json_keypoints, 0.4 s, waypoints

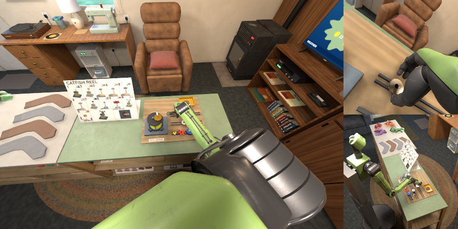R 523 -327 38, 3 -1 -100, 89 -45 3, 45, tips 15 17 124, 24 77 125, 6 77 125, -10 40 67. Base. Head -31 56. Camera 111 -37 759, 48 -29 -83, -51 -86 0
{"arm": {"points": [520.0, -325.7, 158.3, 494.1, -312.7, 37.3, 552.5, -341.9, 39.3], "thumb": [14.9, 16.6, 124.3], "index": [23.7, 76.8, 125.1], "middle": [6.5, 77.0, 125.0], "ring": [-9.8, 40.2, 66.6]}, "base": [0.0, 0.0, 0.000], "head": [-0.539, 0.974]}

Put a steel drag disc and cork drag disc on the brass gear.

{"arm": {"points": [520.3, -326.2, 145.6, 500.1, -316.2, 24.8, 547.3, -339.3, 26.5], "thumb": [15.0, 23.3, 124.4], "index": [23.7, 69.9, 125.1], "middle": [6.4, 68.9, 125.0], "ring": [-9.9, 40.2, 66.7]}, "base": [-0.1, 0.0, 0.000], "head": [-0.537, 0.973]}
